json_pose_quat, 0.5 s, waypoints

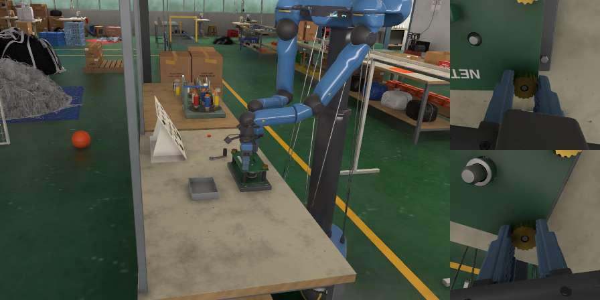R 356 -152 909, 0 0 -100, 0 -100 0, 26. L 546 -18 912, 0 0 -100, 65 76 0, 27. Base. Camera 1689 1078 1621, -63 -68 -37, -74 67 3
{"right": {"position": [0.356, -0.152, 0.909], "rotation": [0.000, 1.000, 0.001, -0.001], "gripper": 0.026}, "left": {"position": [0.546, -0.018, 0.912], "rotation": [0.002, 0.344, 0.939, 0.001], "gripper": 0.027}, "base": [0.000, 0.000, 0.000]}

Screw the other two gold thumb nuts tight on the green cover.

{"right": {"rotation": [0.000, 0.897, -0.442, -0.001], "gripper": 0.000}, "left": {"position": [0.547, -0.018, 0.912], "rotation": [0.002, 0.724, 0.690, 0.000], "gripper": 0.000}}
